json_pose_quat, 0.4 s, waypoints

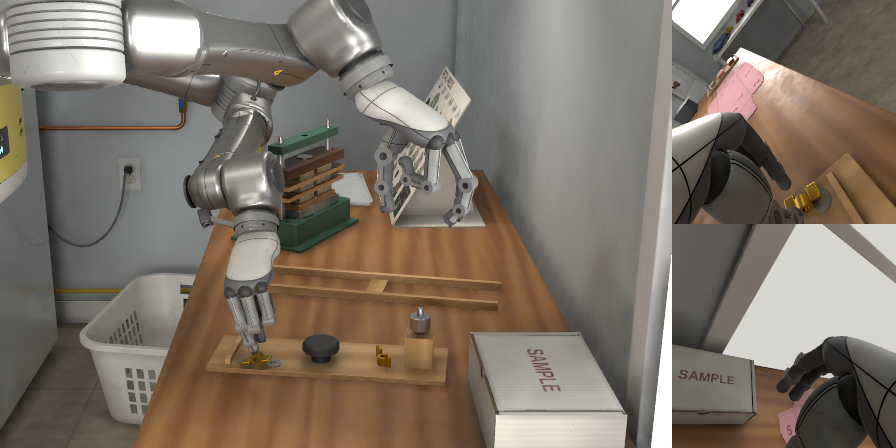R 703 -298 301, 0 0 -100, 86 -51 0, 66, tips 12 10 134, 26 92 136, 7 92 135, -11 44 71. L 490 -108 47, 18 -5 -98, 15 99 -2, 10, tips 16 -32 134, 17 -69 135, 7 -47 81, -11 -44 72. Base. Camera 602 -1417 639, 0 95 -31, 100 0 0
{"right": {"position": [0.703, -0.298, 0.301], "rotation": [0.000, -0.868, -0.496, 0.000], "gripper": 0.066, "thumb": [0.012, 0.010, 0.134], "index": [0.026, 0.092, 0.136], "middle": [0.007, 0.092, 0.135], "ring": [-0.011, 0.044, 0.071]}, "left": {"position": [0.490, -0.108, 0.047], "rotation": [0.093, 0.075, 0.993, -0.016], "gripper": 0.010, "thumb": [0.016, -0.032, 0.134], "index": [0.017, -0.069, 0.135], "middle": [0.007, -0.047, 0.081], "ring": [-0.011, -0.044, 0.072]}, "base": [0.000, 0.000, 0.000]}

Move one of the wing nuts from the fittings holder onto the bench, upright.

{"right": {"rotation": [-0.001, -0.868, -0.496, 0.000]}, "left": {"position": [0.490, -0.107, 0.029], "rotation": [0.092, 0.074, 0.993, -0.016], "thumb": [0.015, -0.032, 0.134], "index": [0.016, -0.069, 0.135]}}
